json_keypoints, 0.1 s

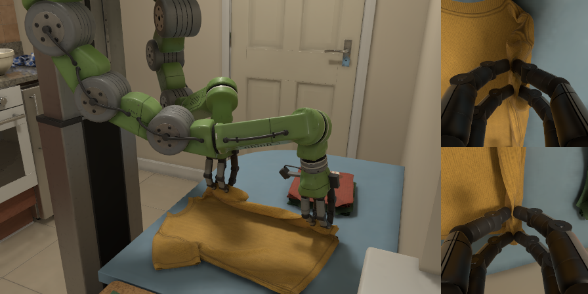R 603 79 55, 13 19 -97, -1 98 19, 0, tips 18 -11 147, 18 6 148, -18 6 148, -18 -9 148. L 321 69 76, 0 0 -100, 0 100 0, 0, tips 18 3 148, 18 -12 147, -18 -7 148, -18 9 147. Base. Camera 861 -765 574, -51 78 -36, 84 55 0
{"right": {"points": [588.1, 56.6, 171.8, 603.5, 69.3, 53.1, 603.3, 89.0, 56.9], "thumb": [18.1, -10.6, 146.8], "index": [18.4, 5.5, 147.8], "middle": [-18.4, 5.9, 148.5], "ring": [-18.4, -8.7, 148.0]}, "left": {"points": [321.6, 69.2, 196.5, 321.5, 79.2, 76.5, 321.4, 59.2, 76.4], "thumb": [18.4, 3.2, 147.6], "index": [18.4, -11.8, 147.4], "middle": [-18.4, -6.6, 148.0], "ring": [-18.4, 9.0, 147.5]}, "base": [0.0, 0.0, 0.000]}

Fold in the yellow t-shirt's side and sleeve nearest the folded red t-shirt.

{"right": {"points": [589.0, 39.4, 169.2, 603.7, 56.7, 51.0, 603.5, 76.2, 55.5], "thumb": [18.1, 3.6, 140.6], "index": [18.4, -15.5, 136.6], "middle": [-18.4, -17.1, 136.4], "ring": [-18.4, 12.8, 136.9]}, "left": {"points": [321.6, 52.9, 190.9, 321.7, 62.4, 70.9, 321.6, 42.4, 71.0], "thumb": [18.4, -26.1, 127.9], "index": [18.4, 30.0, 120.6], "middle": [-18.4, 34.0, 118.3], "ring": [-18.4, -30.1, 120.5]}, "base": [-0.1, 0.0, 0.000]}
